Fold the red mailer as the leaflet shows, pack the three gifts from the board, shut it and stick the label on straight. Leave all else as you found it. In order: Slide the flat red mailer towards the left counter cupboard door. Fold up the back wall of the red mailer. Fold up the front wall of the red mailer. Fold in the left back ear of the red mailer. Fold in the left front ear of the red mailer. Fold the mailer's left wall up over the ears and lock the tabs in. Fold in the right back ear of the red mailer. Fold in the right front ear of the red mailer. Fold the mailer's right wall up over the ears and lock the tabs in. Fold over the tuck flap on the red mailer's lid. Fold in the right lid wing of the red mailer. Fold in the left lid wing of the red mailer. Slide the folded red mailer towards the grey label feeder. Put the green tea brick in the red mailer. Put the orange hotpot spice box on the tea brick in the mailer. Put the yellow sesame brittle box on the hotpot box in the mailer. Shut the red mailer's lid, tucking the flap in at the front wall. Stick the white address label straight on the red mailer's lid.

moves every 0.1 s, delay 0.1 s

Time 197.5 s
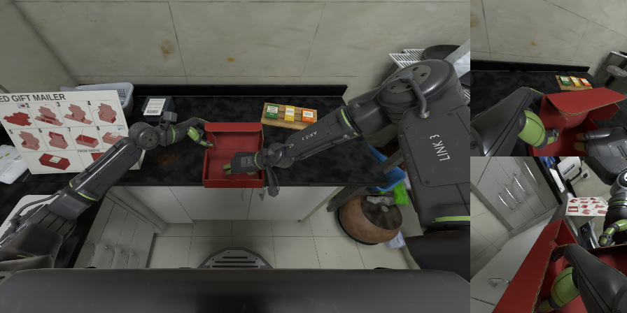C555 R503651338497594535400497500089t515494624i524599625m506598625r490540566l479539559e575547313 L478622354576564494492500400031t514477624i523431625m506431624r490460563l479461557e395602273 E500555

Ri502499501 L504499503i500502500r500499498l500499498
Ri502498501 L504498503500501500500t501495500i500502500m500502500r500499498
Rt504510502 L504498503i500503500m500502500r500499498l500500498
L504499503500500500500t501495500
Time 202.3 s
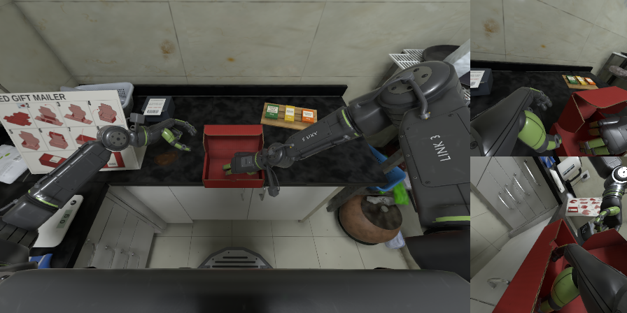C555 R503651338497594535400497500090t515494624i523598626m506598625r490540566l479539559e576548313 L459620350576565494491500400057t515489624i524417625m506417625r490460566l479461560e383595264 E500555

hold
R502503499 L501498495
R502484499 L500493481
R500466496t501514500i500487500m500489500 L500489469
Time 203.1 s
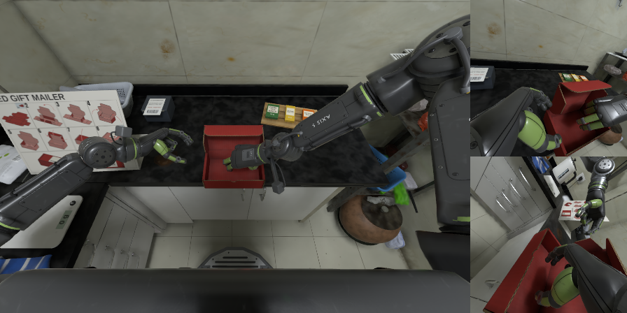C555 R505634333499594534400498502054t515513625i524581626m506583626r490540566l479539559e576529309 L459614331576565494492500400057t515489624i524417625m506417625r490460566l479461560e374585250 E500555

R530487493500503499500t500506499m500497499r500500499e535496485 L502495486
R537492494500503499500t500501500i500497500m500496500r501500500e545503481 L502498497
R540499496500503500500t500503500m500496500r501500500e544510480
R532505497500502500500t500504500i500496500m500497500r500500499e534513484
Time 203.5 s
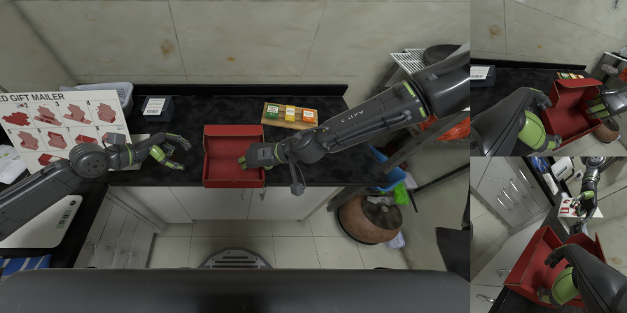C555 R520631330502594534400499508044t515517624i524576626m506577625r491540566l479539559e594530301 L459613327576564493491500400057t515489624i524417625m506417625r490460566l479461560e372582247 E500555

R517510498t500503500i500496500m500497500r499500500e517514493
R504513499500500499500t500504500i500495500m500495500e504514501
R499514500t500504500
R498513500t500504500i500495500m500495500
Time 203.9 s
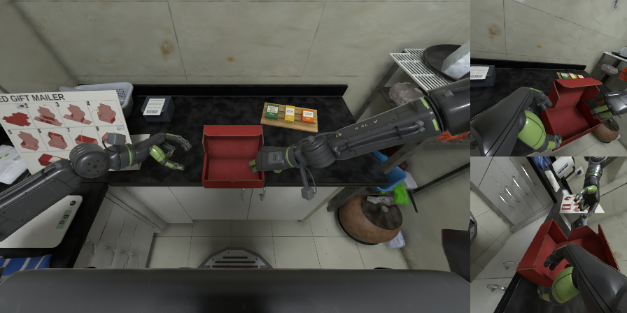C555 R524637330503594534400500508034t515522624i523571626m506572625r490540566l479539559e598536300 L459613327576564493491500400057t515489624i524417625m506417625r490460566l479461560e372582247 E500555

R499512500t500504500m500496500
R500510499t500504500i500495500m500495500
R500506499t500505500m500496500
R499501500t500505500i500495500m500495500
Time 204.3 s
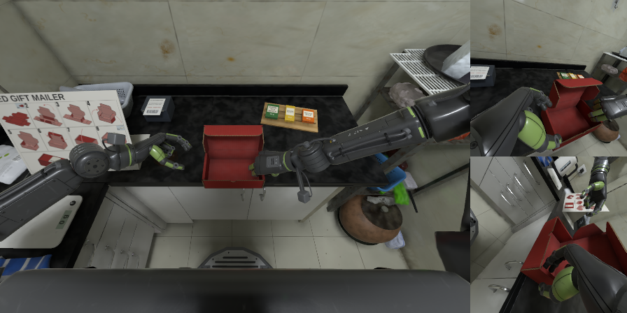C555 R524641330503594534400500508024t515527625i524565626m506566625r490540566l479539559e598540301 L459613327576564493491500400057t515489624i524417625m506417625r490460566l479461560e372582247 E500555

R498500500t500505500
Rt500504499i500496499m500498499
R499500499t500503500i500497500m500497500
R499500499t500504500i500495500m500496500
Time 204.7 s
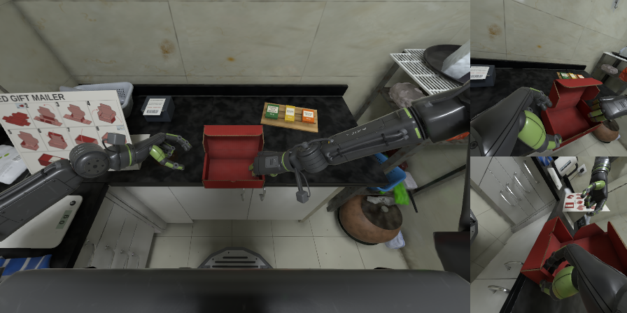C555 R523641330503594534400500508014t515532624i524561625m506562625r490540566l479539559e597541301 L459613327576564493491500400057t515489624i524417625m506417625r490460566l479461560e372582247 E500555

R499500499
R499500500t500499500i500494500m500495500
R498500500i500494500m500496500
Ri500494499m500495500
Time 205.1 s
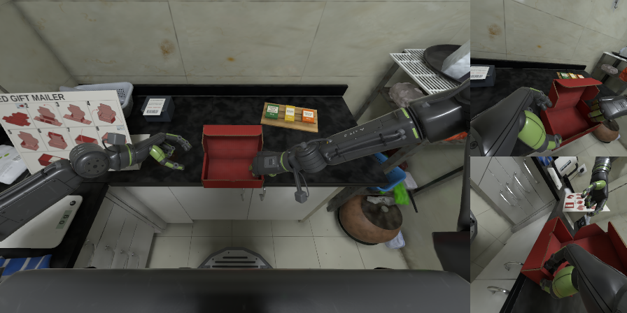C555 R522642331503594534400500508009t515532625i524555626m506557625r490540566l479539559e597541302 L459613327576564493491500400057t515489624i524417625m506417625r490460566l479461560e372582247 E500555

Ri500498499m500495500
Rm500495500
Rt501509498i499496499m500499499r500500499
Rt502517495i498492498m500496497r500500497l500500498
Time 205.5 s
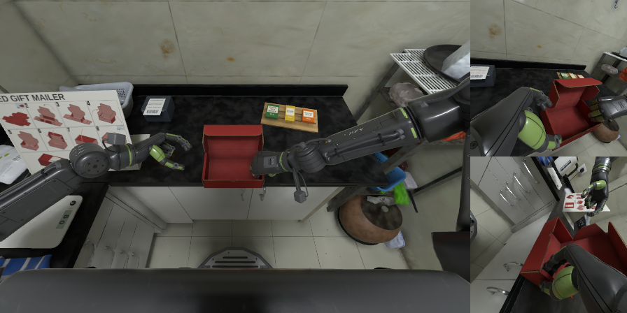C555 R522642331503594534400500508007t515531625i524552625m506553626r490540566l479539559e596541302 L459613327576564493491500400057t515489624i524417625m506417625r490460566l479461560e372582247 E500555

R501500499t502523492i497490496m499493495
Rt502521493i497490496m499492495r500500497l501500497
R501500498i497489495m499491495r500500497 L501498497
R502500498l501501498
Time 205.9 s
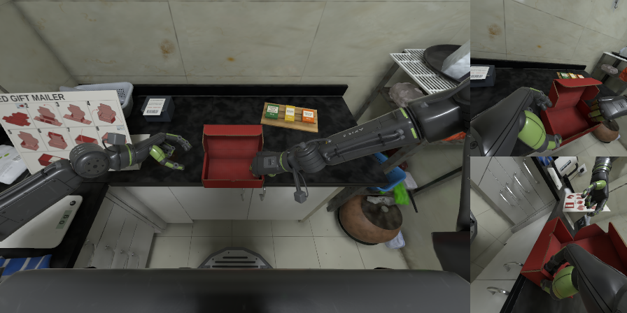C555 R522642330503594534400500508004t514533624i523552626m506553625r490540562l479539556e597541302 L459613327576564493491500400057t515489624i524417625m506417625r490460566l479461560e372582247 E500555

Rr500500497l500500498
hold
Rm500492496r500501497l500500498
R500500500
R493500506r500501498l500501498
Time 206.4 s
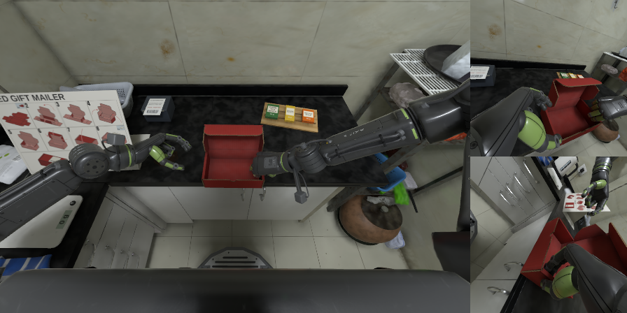C555 R522642330503594534400500508004t514533624i523552625m506553625r490540559l479540553e597542302 L459613327576564493491500400057t515489624i524417625m506417625r490460566l479461560e372582247 E500555

R485500513
R480500518
R479500519t503521493r500501499l500501499
R479500518
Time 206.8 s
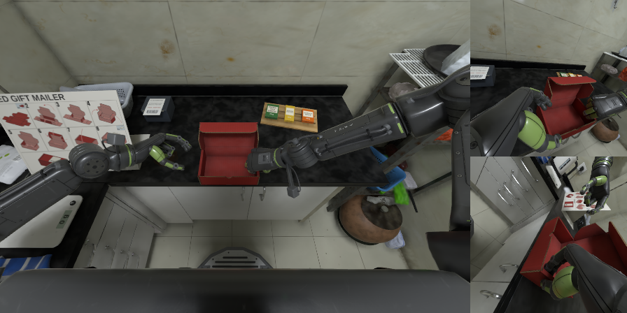C555 R516642336503594534400500508004t514533624i523551625m506553625r490541557l478541552e588541307 L459613327576564493491500400057t515489624i524417625m506417625r490460566l479461560e371582247 E500555

R480500517500501500500
R487500511r499501499
R495500504
hold
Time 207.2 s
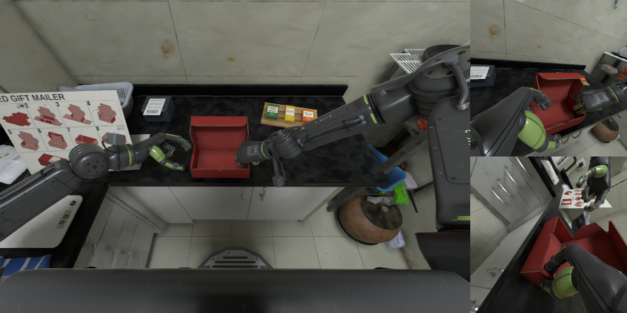C555 R509642342504594534400501509004t514533624i523551625m506553625r490542556l478542551e582540309 L459613327576564493491500400057t515489624i524417625m506417625r490460566l479461560e372582247 E500555

hold
R501500499t502517495i499491497m499494497r500501500
R502500499t501506498i500497499m500498499
R502499499t500499500i499501500m500501500r500499500
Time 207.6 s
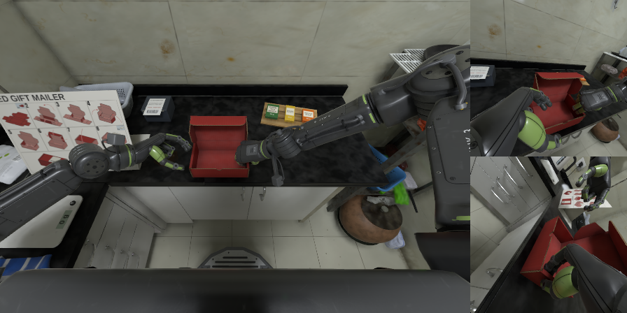C555 R509642342504594534400500509005t514533624i523552626m506553625r490543556l478542551e582541309 L459613327576564493491500400057t515489624i524417625m506417625r490460566l479461560e372582247 E500555

R503499499i499501500r500499500
Rt500498500i500502500m500502500 L501499499
R503498499t500499500i500500499m500500499
R503497499t500495500i500509500m500507500r500500501l500500501
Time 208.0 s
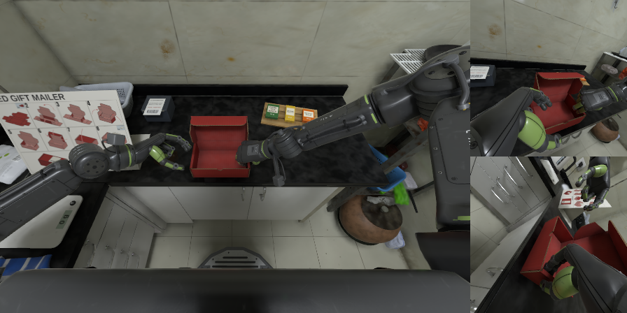C555 R510642342503594534400500509009t514530624i523554626m506556625r490542556l478542551e583540309 L459613327576564493491500400057t515489624i524417625m506417625r490460566l479461560e372582247 E500555

R503496499i500510500m500508500r500498502l500499503
R502488498t501497500i500510500m500508501r500499506
R502479499i501507500m500506501l501497504
R502474500r500500503l501498503
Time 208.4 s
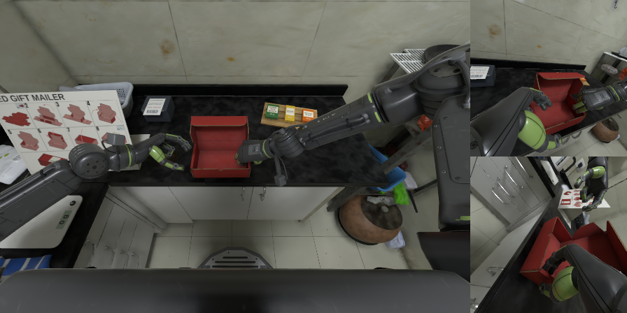C555 R511638341503594534400500509023t515526624i523564625m506564625r490540560l478541554e583536308 L459613327576564493491500400057t515489624i524417625m506417625r490460566l479461560e372582247 E500555

R501476499r500500502l501500502
R501485498m500501500r500500502l501500502
Rr500500502
Rr500500502l500500502
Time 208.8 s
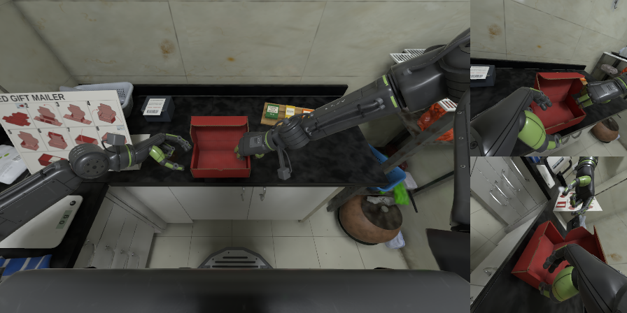C555 R511630341503594534400500509026t515526624i524567626m506567626r490540564l479539557e583529307 L459613327576564493491500400057t515489624i524417625m506417625r490460566l479461560e372582247 E500555

Rr500500502
R501498498500501501500t500495500i500505500m500506500l500500502 L501499497501500501500
R501494491498505505500t500483500i500517500m500518500 L501498484501502507500
R501490484496511509500t500474500i500526500m500526500 L500498472502504513500
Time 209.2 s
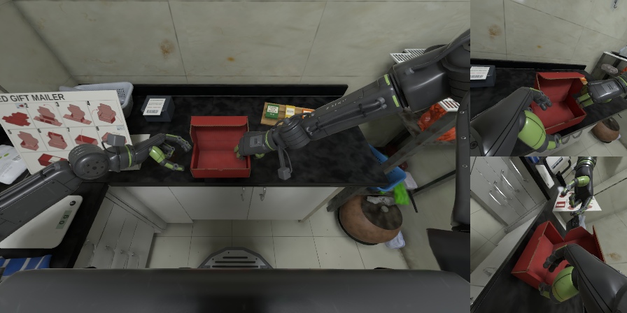C555 R511630340502595533401498512039t515520625i524574626m506575626r490540566l479539560e586530305 L459613324574567493490500400057t515489624i524417625m506417625r490460566l479461560e371580246 E500555

R503488480495513511500 L493499471502505516500
R504489480495513511500 L485501477502505516500
R506491485495514510500 L476503483502505516500
R509494490495514509500 L470505486502506516500
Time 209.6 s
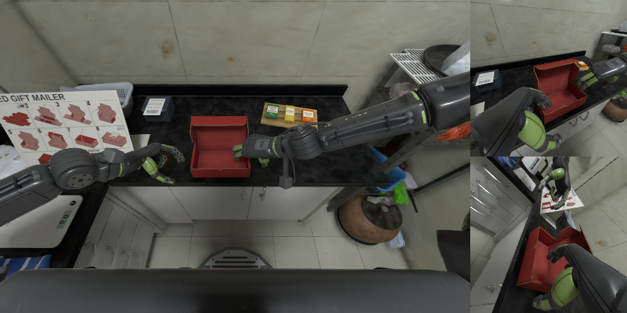C555 R512625333492596526407484533080t515499625i524594626m506594626r490540566l479539560e599538300 L452614314555583491483500401057t515489624i524417625m506417625r490460566l479461560e366565243 E500555

R514496493496515509500e526520482 L467506488501506517500
R517498495496515509500 L467506487502505517500
R517498495496515509500 L469505487502505517500
R518498495496515508500 L469505487502505517500
